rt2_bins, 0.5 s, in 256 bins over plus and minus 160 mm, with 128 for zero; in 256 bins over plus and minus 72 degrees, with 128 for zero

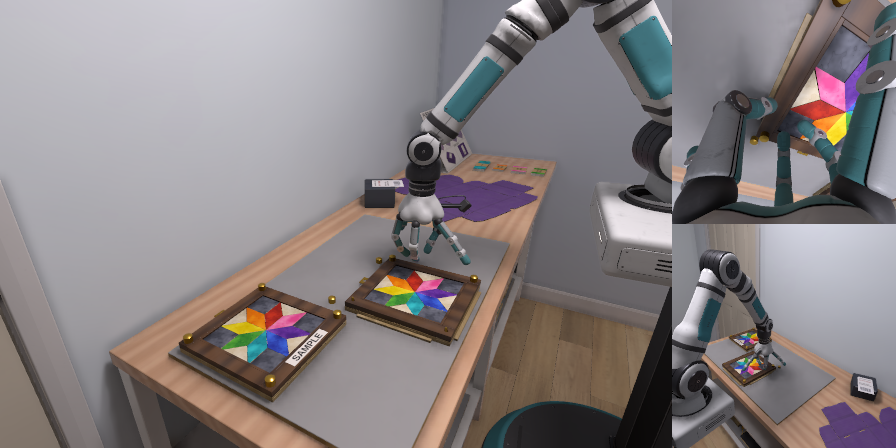R 513 109 80, 0 0 -100, 54 84 0, 37, tips 0 -27 147, 113 -37 129, 15 21 147, -16 22 146, -112 -37 129. Base. Camera 296 937 520, 43 -81 -40, -89 -46 -3

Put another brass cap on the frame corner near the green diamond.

0 206 110 120 128 128 116 195 128 128 128 128 128 128 128 128 128 128 128 128 128 128 128 128 128 128
